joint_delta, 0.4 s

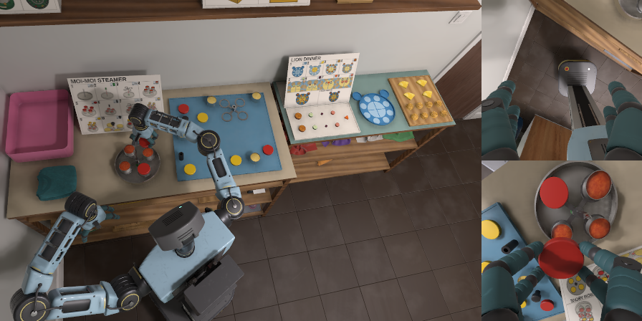R joints 102 25 -99 60 102 -92 0, 594 -181 192, 0 0 -100, 83 56 0, 42, tips 19 -30 131, 19 29 131, -19 29 131, -19 -30 131. L joints 144 53 -104 119 -48 101 -24, 328 179 348, 0 0 -100, 0 -100 0, 112, tips 19 66 131, 19 -66 131, -19 -66 131, -19 66 131. Torso joints 658. Base. Camera -140 132 1607, 24 -38 -89, -65 -74 14

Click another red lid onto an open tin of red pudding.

R444505462517485581506483t499516496i501475492m501475492r501525492 L500500500501500500500500 B500500500
